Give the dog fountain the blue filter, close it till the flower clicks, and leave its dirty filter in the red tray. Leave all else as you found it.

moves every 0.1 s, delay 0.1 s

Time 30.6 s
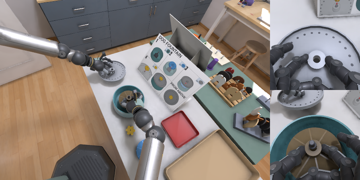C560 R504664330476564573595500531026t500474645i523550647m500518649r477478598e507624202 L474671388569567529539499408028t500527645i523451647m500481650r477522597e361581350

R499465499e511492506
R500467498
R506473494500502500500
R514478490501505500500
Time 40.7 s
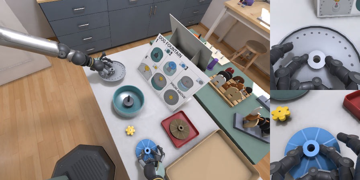C560 R531681261496567574600500506025t500470646i523550647m500513649r477478598e503614140 L474671387569567529539499408028t500527645i523451647m500481650r477522597e361581350

Rt500513496
R500498499t500515495
R500488500
R499476501e508492495
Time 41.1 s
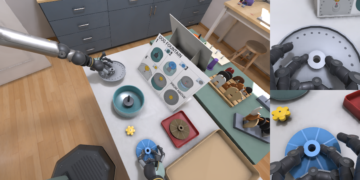C560 R531681261496567574600500506024t500473645i523550647m500515649r477478598e503614140 L474671387569567529539499408028t500527645i523451647m500481650r477522597e361581350

R496470509500499501500
R493469519500498501500
R489470531501497500500
R487470539501496500500
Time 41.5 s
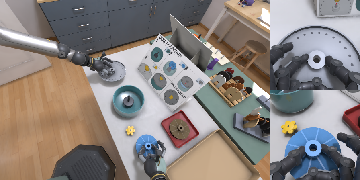C560 R529668266494567574600500508024t500475644i523550647m500517650r477478598e507613141 L474671387569567529539499408028t500527645i523451647m500481650r477522597e361581350

R486471542500495500500
R485472543500495500500
R485476543500496500500
R485478545500496500500
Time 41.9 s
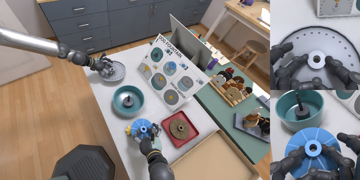C560 R522656285489566574599500515024t500475644i523550647m500517650r477478598e512617156 L474671388569567529539499408028t500527645i523451647m500481650r477522597e361581350

R485482546500495500500
R485485547500495500500
R484490548500495501500
R484494548500495501500
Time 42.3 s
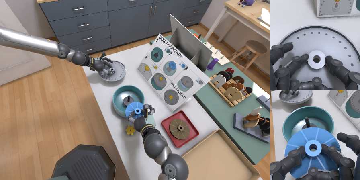C560 R514649306484567573598500522024t500475644i523550647m500517650r477478598e516620178 L474671388569567529539499408028t500527645i523451647m500481650r477522597e361581350

R485496548501495500500
R486497544501495499500
R488498533
R492499523500498500500
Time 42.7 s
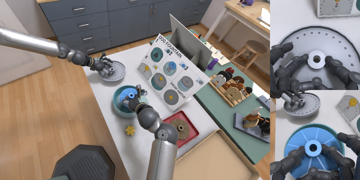C560 R506648326478566571596500530024t500475644i523550647m500517650r477478598e515619200 L474671388569567529539499408028t500527645i523451647m500481650r477522597e361581350

R496499511
hold
R500499498
hold
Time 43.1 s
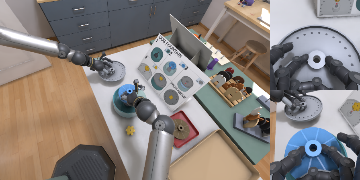C560 R504648331477566571595500531024t500475644i523550647m500517650r477478598e515618206 L474671388569567529539499408028t500527645i523451647m500481650r477522597e361581350

R499499498501500499500
R498501498502500496500
R497504497503500493500
R498508497503500494500
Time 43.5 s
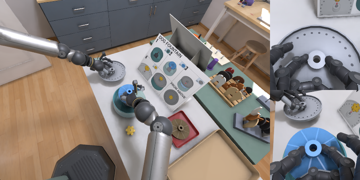C560 R504649331479566572595496531024t500475644i523550647m500517650r477478598e514619205 L474671388569567529539499408028t500527645i523451647m500481650r477522597e361581350

R499513497
R500516498e499501497
R500517499
R500521498
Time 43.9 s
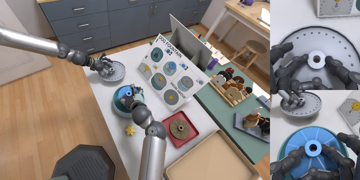C560 R504654331482565574595492531024t500475644i523550647m500517650r477478598e513621202 L474671388569567529539499408028t500527645i523451647m500481650r477522597e361581350

R500528497
R500525499
R500521499
R500515499
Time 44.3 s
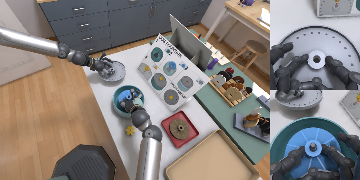C560 R504665330482565574595492531024t500475644i523550647m500517650r477478598e510622200 L474671387569567529539499408028t500527645i523451647m500481650r477522597e361581350

R499509499
R500504499
R500501499
hold
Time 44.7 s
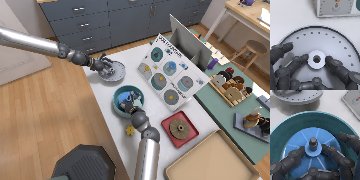C560 R504669330482565574595492531024t500475644i523550647m500517650r477478598e509623200 L474671387569567529539499408028t500527645i523451647m500481650r477522597e361581350

hold
Rt500485500m500513501
Rt500478499m500512500
Rt500477499
Rt500483499m500512499
Rt500492500m500507500
